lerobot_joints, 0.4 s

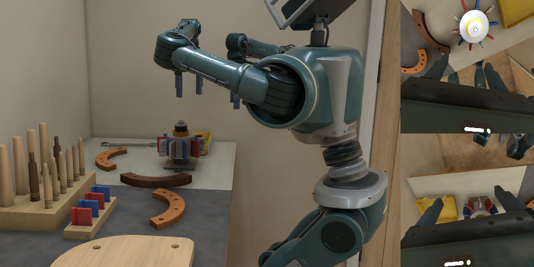R joints 92 50 -75 123 -79 103 -138, 361 -181 967, 1 0 -100, -53 85 0, 110. L joints 106 5 -87 75 104 -98 54, 461 -36 1014, 0 0 -100, -29 -96 0, 76. Torso joints 312. Base. Camera -347 1281 1271, 49 -84 -25, -86 -50 1
{"right_j1.pos": 92.5, "right_j2.pos": 50.5, "right_j3.pos": -74.6, "right_j4.pos": 123.1, "right_j5.pos": -79.3, "right_j6.pos": 103.3, "right_j7.pos": -137.9, "right_grip.pos": 100, "left_j1.pos": 105.9, "left_j2.pos": 5.4, "left_j3.pos": -86.7, "left_j4.pos": 75.4, "left_j5.pos": 104.3, "left_j6.pos": -98.4, "left_j7.pos": 54.4, "left_grip.pos": 69, "t1.pos": 311.9, "forward.pos": 0.0, "left.pos": 0.0, "turn_left.pos": 0.0}

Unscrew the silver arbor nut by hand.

{"right_j1.pos": 92.4, "right_j2.pos": 50.5, "right_j3.pos": -74.6, "right_j4.pos": 123.1, "right_j5.pos": -79.3, "right_j6.pos": 103.3, "right_j7.pos": -137.9, "right_grip.pos": 100, "left_j1.pos": 103.8, "left_j2.pos": 3.1, "left_j3.pos": -84.2, "left_j4.pos": 70.6, "left_j5.pos": 101.2, "left_j6.pos": -100.6, "left_j7.pos": 1.1, "left_grip.pos": 26, "t1.pos": 312.2, "forward.pos": -0.1, "left.pos": -0.1, "turn_left.pos": 0.0}
